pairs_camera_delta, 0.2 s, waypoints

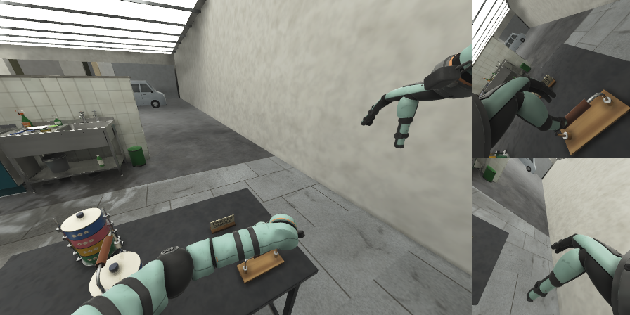R 318 -58 345, 1 79 61, 1 -61 79, 81, tips 13 -10 103, 18 89 104, 3 90 105. L 97 317 599, -1 89 46, 42 42 -80, 43, tips 13 -12 104, 20 -67 105, 5 -67 105. Base. Camera 695, -1 -90 -43

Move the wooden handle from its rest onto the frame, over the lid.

R: position x=+0 y=+0 z=+0 rotation rx=+0.3 ry=+0.0 rz=+0.0 thumb thumb_x=+0 thumb_y=+0 thumb_z=+0 index index_x=+0 index_y=+0 index_z=+0 middle middle_x=+0 middle_y=+0 middle_z=+0 | L: position x=+1 y=+4 z=+2 grip=-1 thumb thumb_x=+0 thumb_y=+0 thumb_z=+0 index index_x=+0 index_y=+0 index_z=+0 middle middle_x=+0 middle_y=+0 middle_z=+0 | base forward=+0 left=+0 turn_left=-0.1
